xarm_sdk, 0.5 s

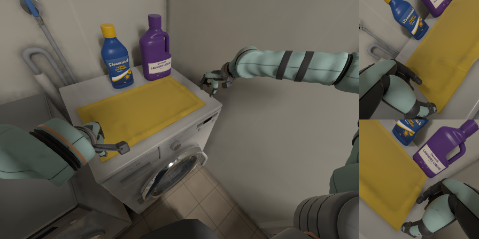R 576 -319 943, 7 2 -100, 94 35 7, 27, tips 13 12 105, 13 67 105, 5 37 62. L 428 85 943, 8 0 -100, -99 -10 -8, 27, tips 13 -12 104, 13 -66 105, 5 -37 62. Base. Head -20 38. Camera 183 -28 1290, 60 -27 -75, -34 -94 7
right.set_servo_cartesian([575.8, -319.0, 943.4, 176.0, 0.0, 110.4])
right.set_gripper_position(287)
right.move_thumb(12.6, 11.9, 104.7)
right.move_index(13.0, 66.8, 105.3)
right.move_middle(5.2, 36.7, 62.5)
left.set_servo_cartesian([428.0, 85.3, 942.9, -175.5, -0.6, -84.2])
left.set_gripper_position(282)
left.move_thumb(12.8, -12.0, 104.4)
left.move_index(13.1, -66.0, 105.4)
left.move_middle(5.1, -36.7, 62.2)
base.move(0.0, 0.0, 0.0)
head.move(-20.2, 37.7)

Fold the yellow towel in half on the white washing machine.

right.set_servo_cartesian([577.1, -322.7, 941.2, 176.0, -0.2, 110.3])
right.set_gripper_position(288)
right.move_thumb(12.6, 12.2, 104.7)
right.move_index(13.1, 66.9, 105.3)
right.move_middle(5.2, 36.6, 62.9)
left.set_servo_cartesian([429.4, 81.8, 942.6, -175.6, -0.4, -84.2])
left.set_gripper_position(285)
left.move_thumb(13.0, -11.6, 104.5)
left.move_index(13.1, -66.2, 105.5)
left.move_middle(5.1, -36.6, 61.5)
